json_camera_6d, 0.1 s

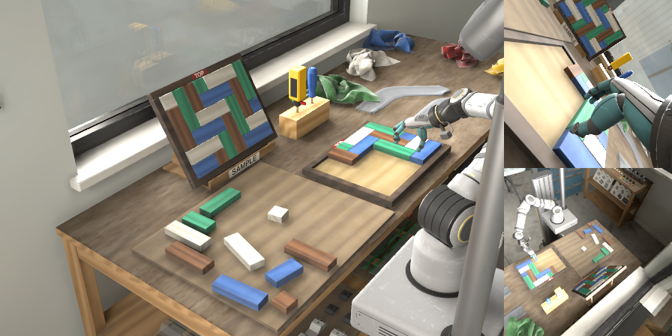R 450 -69 1771, -9 73 68, -86 -40 32, 53, tips 12 6 104, 18 72 106, 3 71 105. Base. Camera 959, -3 -85 -52
{"arm": {"position": [0.450, -0.069, 1.771], "rotation": [-0.509, 0.552, -0.660, -0.856, -0.402, 0.325], "gripper": 0.053, "thumb": [0.012, 0.006, 0.104], "index": [0.018, 0.072, 0.106], "middle": [0.003, 0.071, 0.105]}, "base": [0.000, 0.000, 0.000]}

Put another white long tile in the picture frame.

{"arm": {"position": [0.388, -0.044, 1.735], "rotation": [-0.389, 0.566, -0.727, -0.916, -0.321, 0.241], "gripper": 0.053, "thumb": [0.013, 0.006, 0.104], "index": [0.018, 0.071, 0.106], "middle": [0.003, 0.071, 0.105]}, "base": [0.000, 0.000, 0.000]}
